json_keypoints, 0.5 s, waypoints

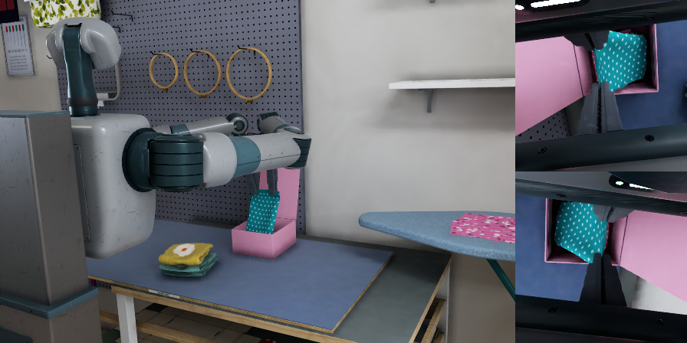R 824 -48 231, 23 11 -97, 97 -1 23, 2. L 824 28 226, 22 -11 -97, -97 -2 -22, 2. Base. Camera -724 -905 657, 84 50 -20, 50 -86 -4
{"right": {"points": [796.6, -60.9, 347.1, 813.1, -47.8, 228.4, 834.6, -47.9, 233.5]}, "left": {"points": [796.9, 41.1, 342.6, 812.9, 27.5, 223.9, 834.7, 27.9, 228.9]}, "base": [0.0, 0.0, 0.000]}

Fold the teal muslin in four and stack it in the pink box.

{"right": {"points": [818.8, -61.0, 342.8, 843.4, -47.9, 225.7, 862.6, -48.2, 231.4]}, "left": {"points": [819.9, 40.4, 339.6, 843.8, 27.1, 222.3, 863.1, 27.6, 227.9]}, "base": [0.0, -0.1, 0.000]}
